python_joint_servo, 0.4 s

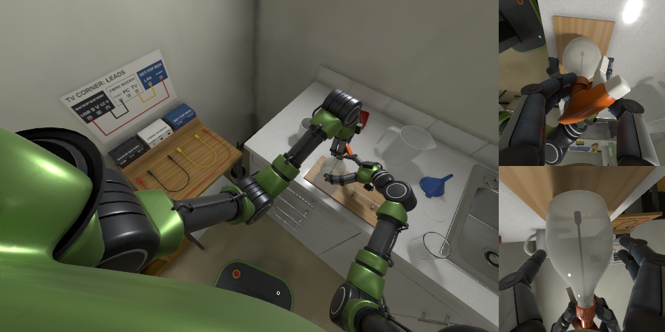R joints 11 5 99 49 -55 -163, 606 -131 87, 22 84 -50, -97 25 0, 108, tips 0 -63 145, 12 62 146, -12 62 147. L joints -29 35 89 6 -82 -166, 613 -119 175, -9 -22 -97, 94 -35 0, 17, tips 0 17 144, 12 -15 145, -12 -20 146. Torso joints 692. Base. Camera 98 24 772, 48 20 -85, 37 -93 0
right.servo_j([0.192, 0.092, 1.722, 0.864, -0.961, -2.847])
right.gripper.move(0.108)
right.move_thumb(0.000, -0.063, 0.145)
right.move_index(0.012, 0.062, 0.146)
right.move_middle(-0.012, 0.062, 0.147)
left.servo_j([-0.500, 0.604, 1.549, 0.096, -1.428, -2.892])
left.gripper.move(0.017)
left.move_thumb(0.000, 0.017, 0.144)
left.move_index(0.012, -0.015, 0.145)
left.move_middle(-0.012, -0.020, 0.146)
torso.move(0.692)
base.move(0.000, 0.000, 0.000)

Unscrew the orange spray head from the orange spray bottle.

right.servo_j([0.199, 0.095, 1.715, 0.870, -0.964, -2.855])
right.gripper.move(0.080)
right.move_thumb(0.000, -0.047, 0.145)
right.move_index(0.012, 0.046, 0.146)
right.move_middle(-0.012, 0.047, 0.147)
left.gripper.move(0.003)
left.move_thumb(0.000, -0.018, 0.123)
left.move_index(0.012, 0.011, 0.132)
left.move_middle(-0.012, 0.015, 0.127)
